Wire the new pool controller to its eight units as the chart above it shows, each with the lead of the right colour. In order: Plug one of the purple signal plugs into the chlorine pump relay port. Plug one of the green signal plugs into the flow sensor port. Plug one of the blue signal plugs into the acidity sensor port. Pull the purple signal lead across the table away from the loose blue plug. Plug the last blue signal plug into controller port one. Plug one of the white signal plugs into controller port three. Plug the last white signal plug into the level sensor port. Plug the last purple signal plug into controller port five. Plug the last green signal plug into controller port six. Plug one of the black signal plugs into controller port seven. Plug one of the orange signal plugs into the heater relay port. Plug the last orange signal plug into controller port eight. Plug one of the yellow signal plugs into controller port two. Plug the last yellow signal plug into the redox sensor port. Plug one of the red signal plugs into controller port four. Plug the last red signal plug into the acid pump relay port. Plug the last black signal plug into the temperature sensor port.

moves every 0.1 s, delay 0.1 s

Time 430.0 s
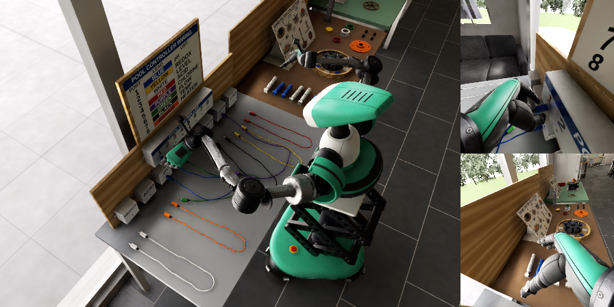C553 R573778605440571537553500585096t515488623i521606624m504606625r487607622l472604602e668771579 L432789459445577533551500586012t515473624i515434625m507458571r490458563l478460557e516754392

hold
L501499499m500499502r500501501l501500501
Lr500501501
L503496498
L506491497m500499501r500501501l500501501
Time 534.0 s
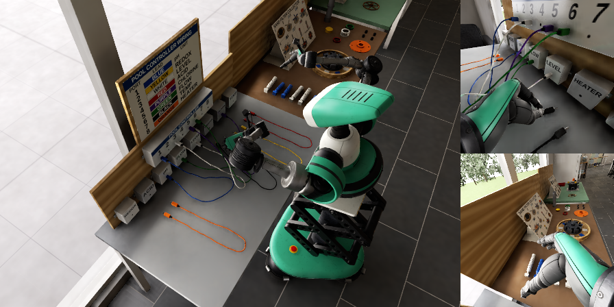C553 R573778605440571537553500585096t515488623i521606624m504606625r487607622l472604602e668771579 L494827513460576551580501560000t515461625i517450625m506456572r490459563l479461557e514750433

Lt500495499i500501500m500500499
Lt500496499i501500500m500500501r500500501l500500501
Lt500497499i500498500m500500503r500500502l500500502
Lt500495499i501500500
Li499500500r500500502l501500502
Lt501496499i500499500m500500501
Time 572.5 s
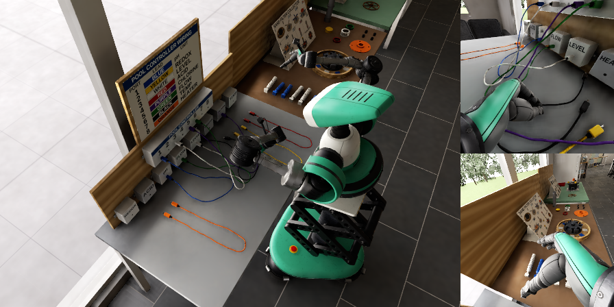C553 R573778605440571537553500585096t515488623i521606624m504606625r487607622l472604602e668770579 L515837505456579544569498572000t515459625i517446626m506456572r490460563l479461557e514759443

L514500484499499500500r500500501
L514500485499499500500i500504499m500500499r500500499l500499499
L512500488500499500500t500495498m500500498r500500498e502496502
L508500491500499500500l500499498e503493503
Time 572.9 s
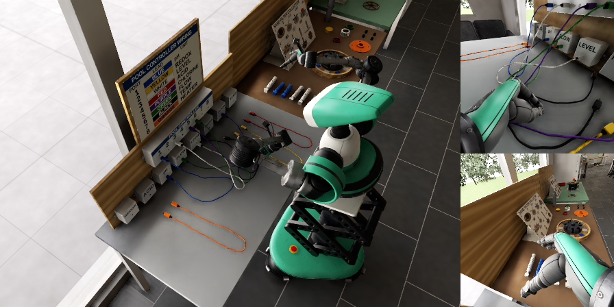C553 R573778605440571537553500585096t515488623i521606624m504606625r487607622l472604602e668770579 L521837499456579543568498573000t515459625i517447626m506456572r490460564l479461558e514759443

L504499495m500500498r500500498
hold
hold
L500500500m500500499r499499499
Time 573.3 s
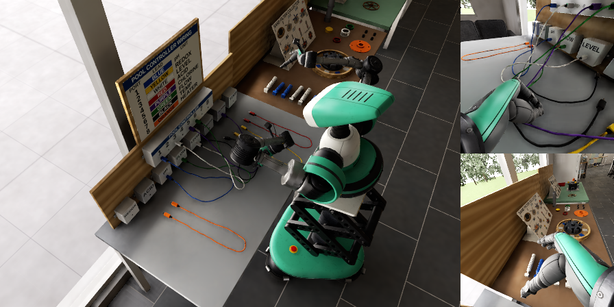C553 R573778605440571537553500585096t515488623i521606624m504606625r487607622l472604602e668770579 L522837497455579543567498574000t515459625i517448626m506456570r490460562l478460556e515757443

Ll500500499
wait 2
Ll501500500
Li501503499
Lt500495498
hold
Lt500497498i500501499
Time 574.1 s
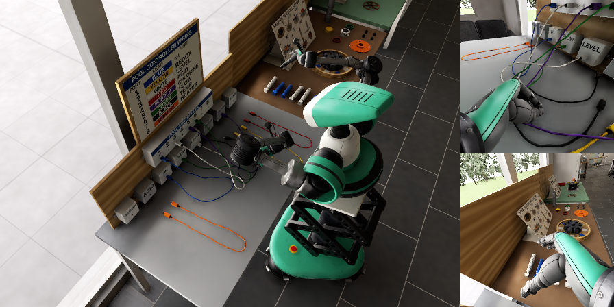C553 R573778605440571537553500585096t515488623i521606624m504606625r487607622l472604602e668770579 L522837497455579542567498574000t515460625i517449625m506456569r490459561l479460555e515757443

Lt500497499i500499500m500500502r500501501l500501501
Lr500501502l500501502
Lm500500502
Lr500500502
Lt500497498i500498500m500500502l501500501
hold
Lr500500501
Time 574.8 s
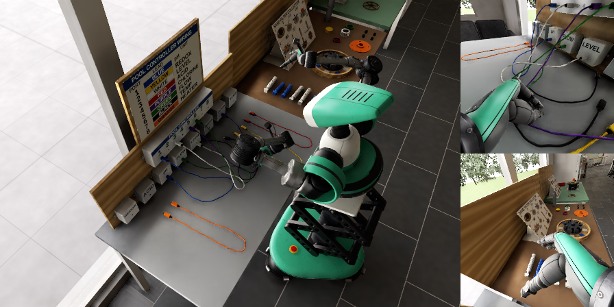C553 R573778605440571537553500585096t515488623i521606624m504606625r487607622l472604602e668770579 L522837497456579542567498574000t515461625i517450625m506456572r490460564l478461558e515757443

Lt500494498i500500499m500500499r500500499
L499498501l500500499
L495493506t500499499i499496500m500500499r500500499l500499500
L489487512t500507500i498485503m500500502r500500502l500500501
L481486519500501500500t500511500i498484501l500500502
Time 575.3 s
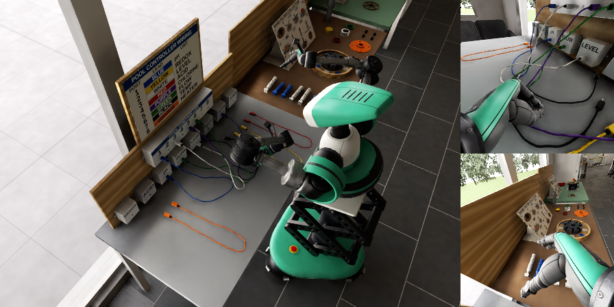C553 R573778605440571537553500585096t515488623i521606624m504606625r487607622l472604602e668770579 L522836498455579542567498574000t514462624i517450625m506456572r490460563l479461557e515756443

L475490525500502500500m500500502
L473496528501503500500t500505500r500500501
L473502528501504500500
L475505525500505500500
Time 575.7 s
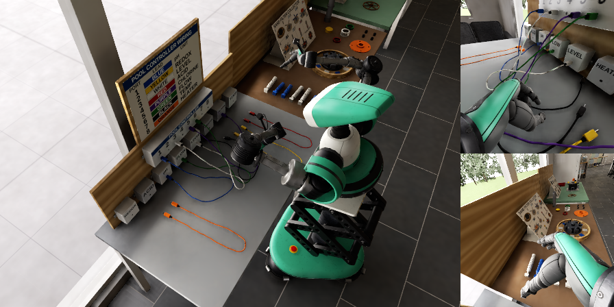C553 R573778605440571537553500585096t515488623i521606624m504606625r487607622l472604602e668770579 L512832508457579544569498572011t514472624i516436626m506456574r490460566l478461559e515755442

L479507521500504500500t500499501
L487511514
L495514506501501500500
L499513501
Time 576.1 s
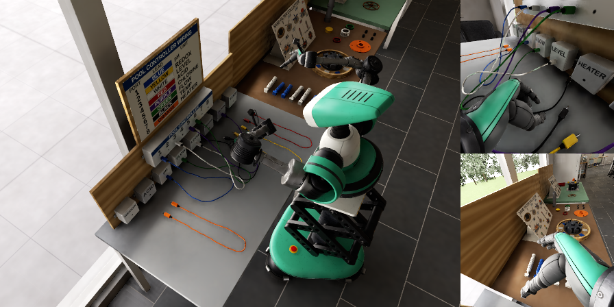C553 R573778605440571537553500585096t515488623i521606624m504606625r487607622l472604602e668770579 L503835517459579545572498569011t515471624i516435626m506456574r490460566l478461559e515757445

L500510499
hold
L500501500t500499500
L500501500
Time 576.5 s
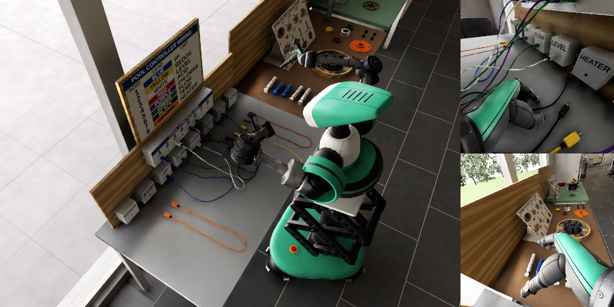C553 R573777605440571537553500585096t515488623i521606624m504606625r487607622l472604602e668770579 L503839517459579546573498568010t515470625i516435626m506456574r490460566l478461559e515760446

Li500501500
Lt500496500i500504500
L500500500t500494500i500506500
L500499500i500507500
Lt499494499i500507499
Lt500495499i501507499
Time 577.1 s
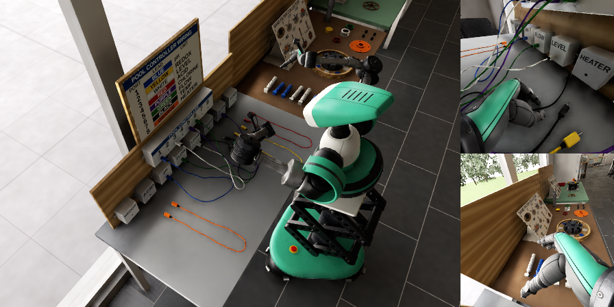C553 R573778605440571537553500585096t515488623i521606624m504606625r487607622l472604602e668770579 L503839517459579546573498568003t515465625i516440626m506456574r490460566l478461559e515760446

Lt500495500i501507500
hold
Lt500497500i501504499
Lt500497499i501504499
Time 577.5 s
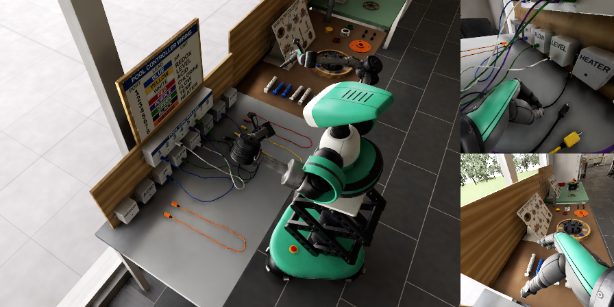C553 R573778605440571537553500585096t515488623i521606624m504606625r487607622l472604602e668770579 L503839517459579546573498568000t515460625i516447626m506456574r490460566l478461559e515760446

Lt500492497i501509497m500500498r500500498l501500499
Lt501487495i502513495m500500497r500500497l501500497
Lt501487495i502514494m500500497
Li502513495m500500497r500500497l501500497
Lm500500497r500500497l501500498
